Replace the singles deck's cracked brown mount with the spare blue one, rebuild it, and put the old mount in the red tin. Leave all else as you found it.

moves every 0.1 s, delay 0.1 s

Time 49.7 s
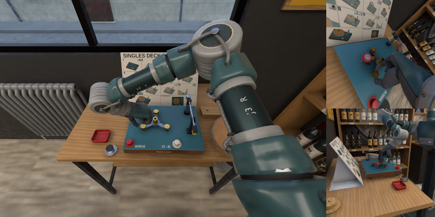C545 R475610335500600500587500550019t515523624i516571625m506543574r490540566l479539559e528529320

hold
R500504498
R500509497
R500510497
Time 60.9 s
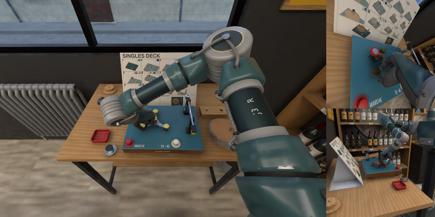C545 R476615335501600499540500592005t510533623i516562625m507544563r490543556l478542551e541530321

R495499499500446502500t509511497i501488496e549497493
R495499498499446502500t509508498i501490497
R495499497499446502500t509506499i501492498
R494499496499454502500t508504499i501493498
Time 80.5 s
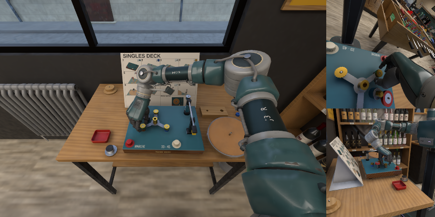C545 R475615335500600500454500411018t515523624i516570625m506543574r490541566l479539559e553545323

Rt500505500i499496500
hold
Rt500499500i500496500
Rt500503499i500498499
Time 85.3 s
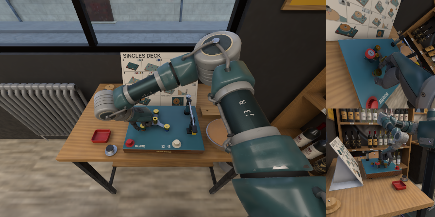C545 R476615334499600500591501542017t515524624i515570625m507543570r490542560l478540555e527538323

R499500499500552500500m500500502r500499504l500500502
R500500499500551500500m500500502e494514502
R500500499501551500500i500500501r500500502l500500502
R499500499501552500500
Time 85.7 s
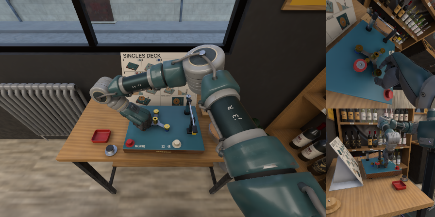C545 R476615334500600500595500467017t515524624i515570625m507543573r490540565l478540558e525544323

R500500499500552500500l501500501
R500500500500551500500
R500501499501551500500
R500500499501552500500l500499501e533501501
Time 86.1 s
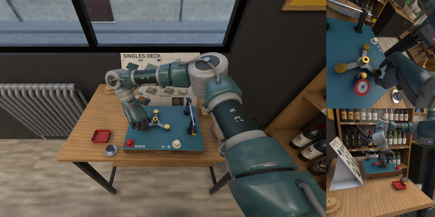C545 R475615334500600500545500411017t515524624i515570626m507543574r490541566l479540559e534548325

R500499499501552501500
R500499499501552501500
R500500499500548501500
R500500499500530501500
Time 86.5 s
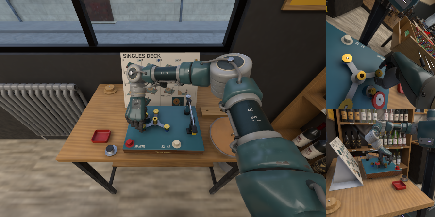C545 R475615334500600500471500404017t515524624i515570626m507543574r490541566l478539560e550547324

R499499498500511501500
hold
R499500499
hold
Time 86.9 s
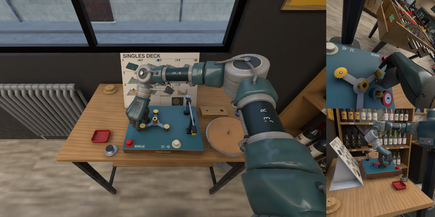C545 R475615334500600499454499411017t515524624i515570626m507543574r490541566l478539560e553547323

Rt500503501i500494500
Rt500504501
Rt500504500i500494499
hold
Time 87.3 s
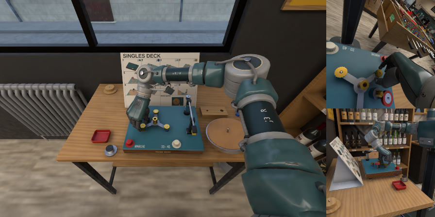C545 R475615335499600499454499411012t515526625i515565626m507543574r490541566l478539560e553547323

R499500498501492499500t500507498i500493498m500500499r500500499l501500499
R499500498501472499500t501512497i502488497m500500497r500500497l501500497
R499499498500455500500t501514496i502485496
R499499499499448500500m500500497r500500497l501501497
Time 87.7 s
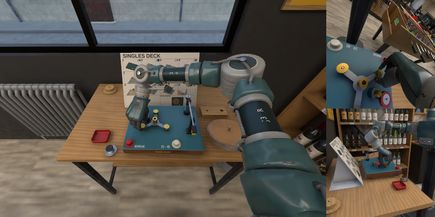C545 R475615334500600500479500402010t516528624i516563625m507543572r490541564l479539558e544548324

R499499499500446499500t500515496m500500497r500500497l501501497e457498500
R499498498500446499500t499514496m500500497
R499498498500446499500m500500497r500500497l500500498
R499498498500446500500
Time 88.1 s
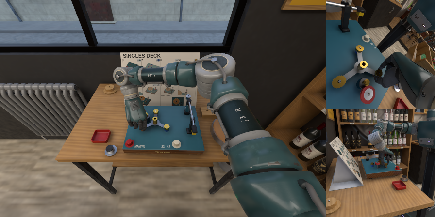C545 R476615334499600500554500416010t517528624i515563625m507543568r490540561l479540554e529547324

R498498498500446500500t498512497i502488496m500500497r500501497l500500498
R498498498500447499500m500500497l500501498e489485496
R498498498500447499500t497511497i502489496r500501498
R499498497500446500500m500501498r500501498l500501499
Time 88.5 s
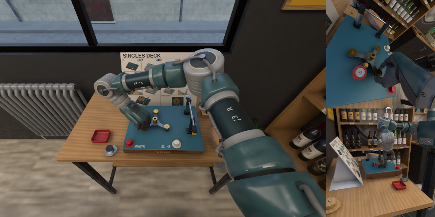C545 R475615334500600500598500478010t517529624i515563625m507543565r490541558l478540552e525542323

R499498497500446500500t497511497i502487496l500501499
R499498497500446500500t497512496i502485495r500501499
R499498497500446500500t497513496m500501499r500501499
R499498497500446500500
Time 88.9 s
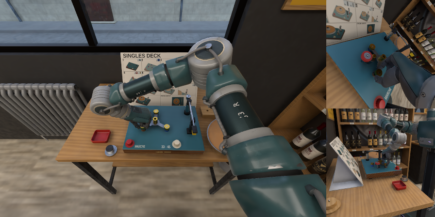C546 R476615334500600500584500554009t517530624i515564625m507544563r490542556l478541551e531536322

R500498497500446500500t497512497e533485497
R500498497500446500500
R500498497500446501500
R500499497499446501500
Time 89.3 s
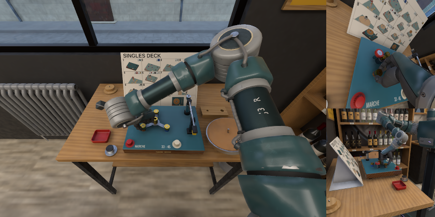C545 R476615335500600500522500598010t516530624i515564625m507545563r490543556l478541551e547531321

R501499497499446500500e550496489
R501499497500446500500
R500499497500455501500
R501498497500475502500
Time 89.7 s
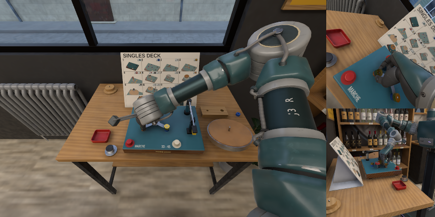C545 R475615335501600500447500585010t515530624i515565625m507545562r490543556l478541551e565530317

R501499497500491501500
R500499498
hold
hold
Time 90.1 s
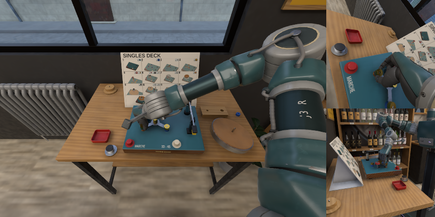C545 R475615335500600500436500577010t515530624i515565625m507545562r490543556l478541551e566530316

hold
R500500499500500500500
hold
hold
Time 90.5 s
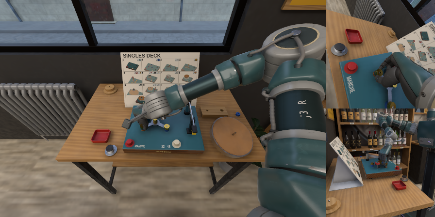C545 R475615335500600501435500576010t515530624i515564625m507545562r490543556l478541551e566530316

hold
R499500499500500500500
hold
hold
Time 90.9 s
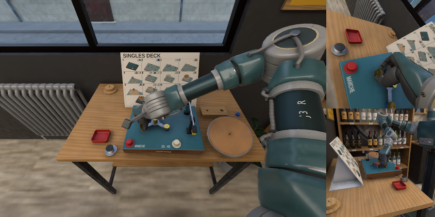C545 R475615335500600501435500576010t514529624i515564625m507545562r490543556l478541551e566530316

hold
R501499498499505500500t500509498i502488497
R501498497499513500500t500503499i501496499
R501499497500529500500t500499500i500501500
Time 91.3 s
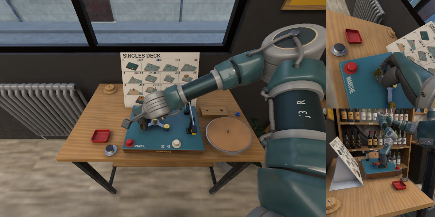C545 R475615335500600500440500580010t514530624i515565625m507545562r490543556l478541551e565530317

R500499497501543500500t500498500e467502511
R499499498501551500500t500497500i500500499
R499499498500553499500t500497500i500500499e449500509
R499499498500552499500t500496500i500502500
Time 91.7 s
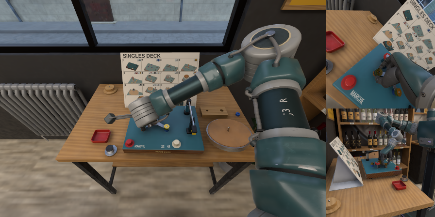C545 R475615335499600500498500600014t514527624i515568625m507545562r490543556l478541551e548531321

R499499498501552499500i500502500
R499500499501553499500
R499500499500553499500m500499503r500499502l500499501
R499500499500552500500t501499500m500499506r500497503l501497503
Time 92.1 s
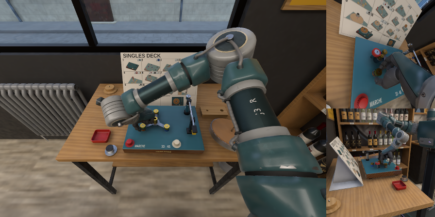C545 R475614335499600500568500573018t514524624i515570625m507545563r490543556l478541551e532536323

R499500499500552500500r500498506l501498505e478514501
R500500499500552499500m499500506r500499504e479504498
R499499499500552499500m499500506r500500503l500500502
R499499499501551500500r500500502l500501503e492510501
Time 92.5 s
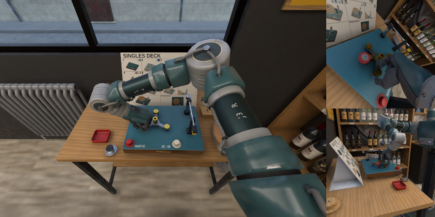C545 R475614334500600500600500505018t515524624i515570625m506544570r490540561l479539556e524539322

R500500499500551500500r500500502
R500500499500552500500m500500501r500500502
R500500499500552500500m500500501r500500502l500500501
R500500499501551500500r500500502e520507503
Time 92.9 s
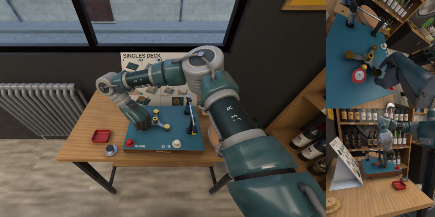C545 R475615334500600500575500434018t515524624i515570625m506544573r490540564l478540558e527545324

R500500499501551500500l500499501
R500500499501552501500
R500500499501552501500
R500500499500551501500
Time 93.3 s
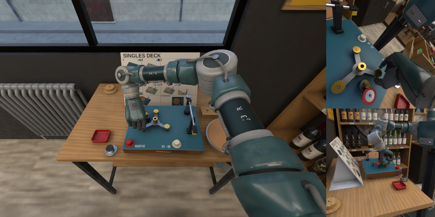C545 R475615334500600500508500400018t515524624i515570625m506544574r490540565l478539559e541546324

R500499499500548501500
R500499499500531500500
hold
hold
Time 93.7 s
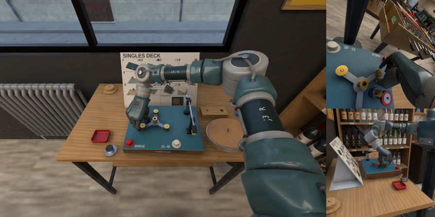C545 R475614335500600499454499411018t515524624i515570625m506544574r490540566l478539559e552545323

R499500498501500501500
R500500498
hold
hold
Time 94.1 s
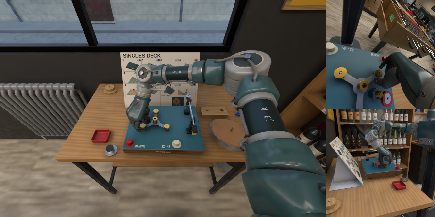C545 R475614334500600500454499411018t515524624i515570625m506544574r490540566l478539559e553545323

Rt500503500i500498500
Rt500504500i500496500
Rt500504500
Rt500504500i500496500
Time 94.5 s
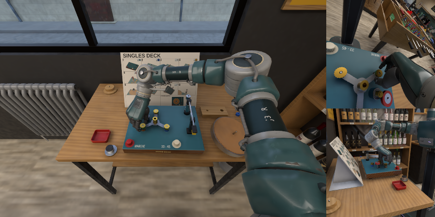C545 R475614334499600500454500411015t515526624i515568625m506544574r490540566l478539559e553545323

Rt500499500i500496500
Rt500503499i500498499
Rt501507498i501495498m500500498r500500498l501500498
Rt501513497i501490497m500500497r500500497
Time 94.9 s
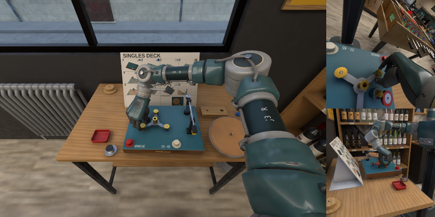C545 R475614334500600500454500411012t515527624i516564625m506544574r490540565l478539559e553545323

R499500499500495500500t501514496i501490497m500500497l501501497
R499499498500476500500t501513497i501490497m500500497r500500497
R499499498500457499500t501513497i502489497m500500497r500500497l501500498
R498499498500448499500m500500497l500500498
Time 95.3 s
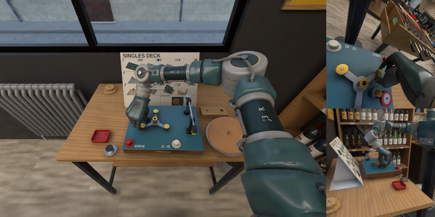C545 R475614334499600500476500403010t515528624i515563624m506544570r490540562l479540556e544547324

R499499498500446500500m500500497r500500497l500500498
R499499498500446500500
R499499498500447499500t499513496m500500497r500501497l500501498
R499499498500447499500
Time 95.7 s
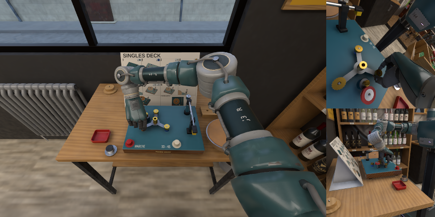C545 R475615334499600500551500414010t517528624i516563625m506544567r491540559l479540554e530546324

R499499498500446499500m500500497r499501498l500501498e480489496
R499498498500446499500
R499498498500446500500
R499499498500446500500t498512497m500501499r500502499l500501499
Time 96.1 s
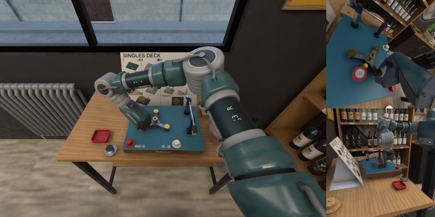C545 R476615334500600499597500475010t517529624i516564625m506544563r490541557l478541552e525541323

R499498497500446500500
R499498497500447500500e512482498
R499499497500447500500
R499499497500446500500
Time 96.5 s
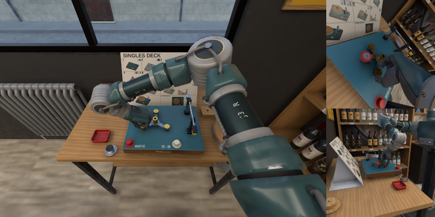C545 R476615334500600499587500550010t517530624i516564625m506545563r490543556l478542551e530535322

R499499498500446500500
R500499498500446501500
R500499497500446501500t498510497i501486496
R500499497500446500500e547492492
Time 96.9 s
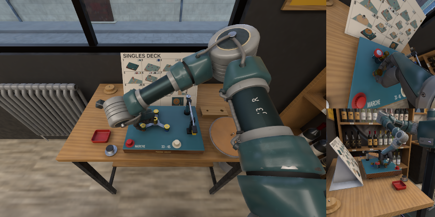C545 R476615335500600500526500597009t515530624i516565625m506545563r490543556l478542551e546531321

R500500497500446500500
R500499497499446501500
R501499498499451501500
R501499498500470501500
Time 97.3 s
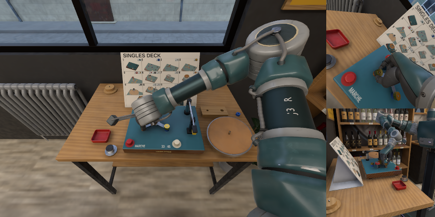C545 R475614335501600499450501587009t514530624i515565625m506545563r490543556l478542551e564529317

hold
R500500498500498501500
hold
Rt502510498
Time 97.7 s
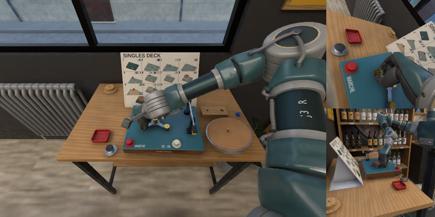C545 R475614335500600500436500577009t514530624i515565625m506545563r490543556l478542551e567530316

hold
R500499498
R500497498
R500495498
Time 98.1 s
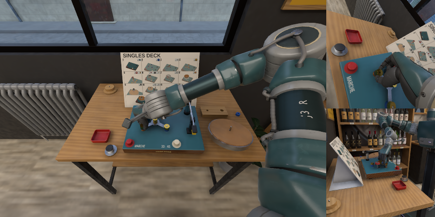C545 R475614335500600500436500577010t515530624i515565625m506545563r490543556l478542551e567529316

R500494498
R500494498
hold
hold
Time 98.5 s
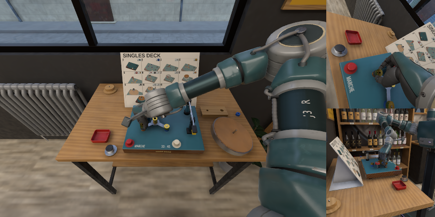C545 R475612335500600500436500577010t515530624i515564625m506545563r490543556l478542551e567528315

hold
hold
hold
hold
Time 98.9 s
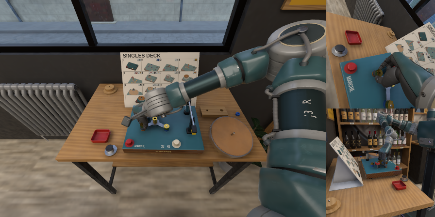C545 R475612335499600500436500577010t514529624i515564625m506545563r490543556l478542551e567528315

hold
R499497499
R499495498500501500500
R499489498500506500500e497491498
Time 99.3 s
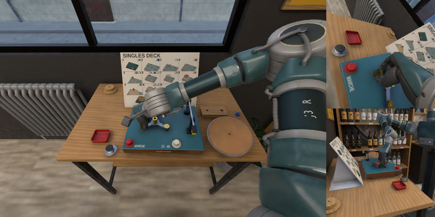C545 R475611335499600500436500577010t514529624i515564625m506545563r490543556l478542551e567528315

R499486495500512500500e493488498
R500490488501520499500
R500498481500528499500
R500504478500534500500
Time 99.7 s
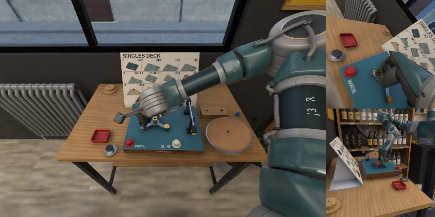C545 R476608331500600500455500589010t514529624i515564625m506545563r490543556l478542551e561524316

R500507477500538500500e457499510
R501509477500539499500e452501509
R501510478500538499500e454505507
R501514480500533499500
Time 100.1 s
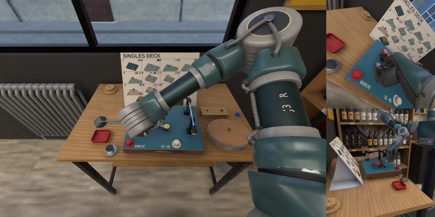C545 R476611322499600499508501600010t514529624i515564625m506545563r490543556l478542551e543525319

R501518484501527499500
R500518490500516499500
R499516496
R500509498500501500500
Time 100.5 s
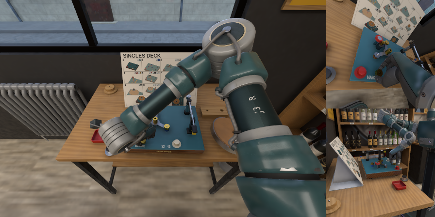C545 R477618317500600500539500592010t514529624i515564625m506545563r490543556l478542551e533531321

R500503499
hold
hold
hold
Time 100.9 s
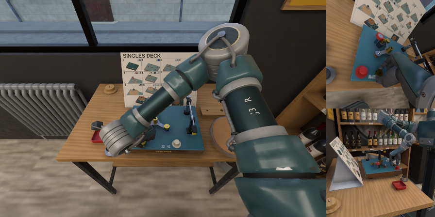C545 R477619317499600500539500592010t515529624i515564625m506545563r490543556l478542551e533531322

hold
hold
hold
hold
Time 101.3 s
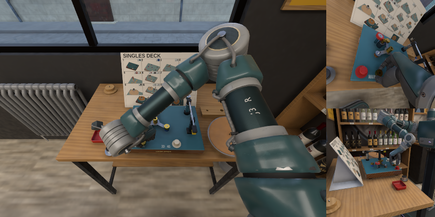C545 R477619317499600500539500592010t515529624i515564625m506545563r490543556l478542551e533531322

hold
hold
hold
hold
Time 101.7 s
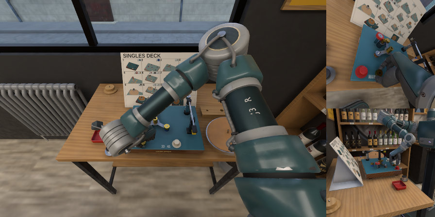C545 R477619317499600500539500592010t515529624i515564625m506545563r490543556l478542551e533531322

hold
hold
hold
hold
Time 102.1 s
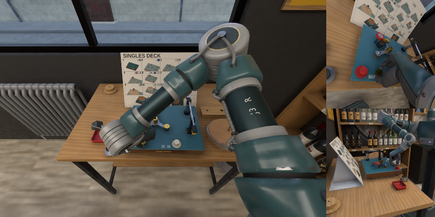C545 R477619317499600500539500592010t514529624i515564625m506545563r490543556l478542551e533531322

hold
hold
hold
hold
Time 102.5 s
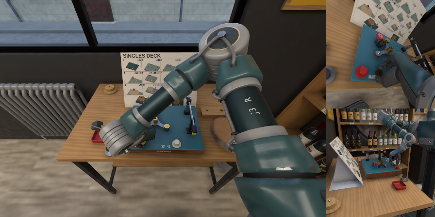C545 R477619317499600500539500592010t514529624i515564625m506545563r490543556l478542551e533531322

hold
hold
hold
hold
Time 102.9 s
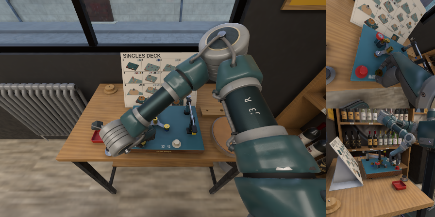C545 R477619317499600500539500592010t514529624i515564625m506545563r490543556l478542551e533531322

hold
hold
Rt501512496i502488496
hold
